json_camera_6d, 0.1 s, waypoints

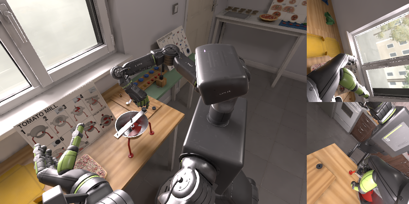R -69 15 932, 3 71 71, 90 29 -33, 30, tips 15 20 124, 14 85 126, 6 44 74, -10 40 66, -22 39 59. L -222 88 397, -29 -73 62, 89 -45 -11, 96, tips 15 12 123, 21 -106 124, 4 -106 125, -13 -107 122, -28 -104 102. Base. Camera 841, -3 -71 -70
{"right": {"position": [-0.069, 0.015, 0.932], "rotation": [0.437, -0.645, 0.627, 0.899, 0.292, -0.326], "gripper": 0.030, "thumb": [0.015, 0.020, 0.124], "index": [0.014, 0.085, 0.126], "middle": [0.006, 0.044, 0.074], "ring": [-0.010, 0.040, 0.066], "little": [-0.022, 0.039, 0.059]}, "left": {"position": [-0.222, 0.088, 0.397], "rotation": [-0.359, -0.514, -0.779, 0.886, -0.450, -0.111], "gripper": 0.096, "thumb": [0.015, 0.012, 0.123], "index": [0.021, -0.106, 0.124], "middle": [0.004, -0.106, 0.125], "ring": [-0.013, -0.107, 0.122], "little": [-0.028, -0.104, 0.102]}, "base": [0.000, 0.000, 0.000]}

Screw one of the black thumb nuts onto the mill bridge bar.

{"right": {"position": [-0.069, 0.016, 0.930], "rotation": [0.452, -0.635, 0.626, 0.892, 0.301, -0.338], "gripper": 0.030, "thumb": [0.015, 0.020, 0.124], "index": [0.014, 0.082, 0.125], "middle": [0.006, 0.044, 0.073], "ring": [-0.010, 0.040, 0.066], "little": [-0.022, 0.039, 0.060]}, "left": {"position": [-0.222, 0.089, 0.396], "rotation": [-0.359, -0.514, -0.779, 0.886, -0.450, -0.111], "gripper": 0.096, "thumb": [0.015, 0.012, 0.123], "index": [0.021, -0.106, 0.124], "middle": [0.004, -0.106, 0.125], "ring": [-0.013, -0.107, 0.122], "little": [-0.028, -0.104, 0.102]}, "base": [0.000, 0.000, 0.000]}
